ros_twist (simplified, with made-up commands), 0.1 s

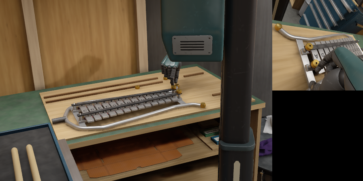R 135 -540 70, 2 2 -100, 26 96 2, 12, tips 15 28 124, 15 66 125, 7 44 66, -10 42 59, -22 41 54. Base. Camera -9 1125 692, 17 -91 -37, -98 -17 -5

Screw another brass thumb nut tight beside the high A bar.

twist: {linear: {x: -0.043, y: 0.057, z: 0.003}, angular: {x: 0.00, y: 0.00, z: 0.00}}
gripper: {position: 0.012}
thumb: {thumb_x: 0.000, thumb_y: 0.000, thumb_z: 0.000}
index: {index_x: 0.000, index_y: 0.000, index_z: 0.000}
middle: {middle_x: 0.000, middle_y: 0.000, middle_z: 0.000}
ring: {ring_x: 0.000, ring_y: 0.000, ring_z: 0.000}
little: {little_x: 0.000, little_y: 0.000, little_z: 0.000}
cmd_vel: {linear: {x: -0.001, y: 0.000}, angular: {z: -0.01}}
